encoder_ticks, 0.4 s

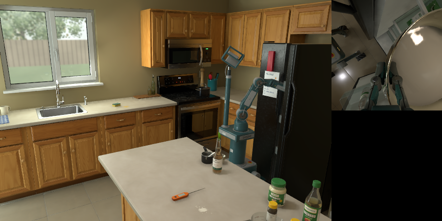R joints 38 15 94 29 66 -112, 475 -242 1085, 35 28 -89, 86 -47 19, 5. Base. Camera -1849 -1952 1762, 43 86 -27, 89 -45 0
2478,2224,3117,2374,2804,771,5,0,0,2048

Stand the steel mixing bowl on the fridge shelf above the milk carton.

2480,2215,3124,2379,2792,762,0,40,-25,2071
